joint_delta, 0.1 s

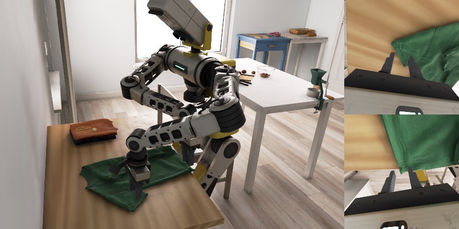R joints 71 -24 -106 94 -108 78 120, 161 184 55, -4 7 -100, 2 -100 -7, 34. L joints 90 58 -116 102 -93 61 45, 428 279 57, 3 -7 -100, 1 -100 8, 38. Torso joints 372. Base. Camera 714 1041 710, -44 -80 -41, -88 47 3

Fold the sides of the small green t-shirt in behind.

R502506502496503498490501 L497491504484507501492500 B495500500
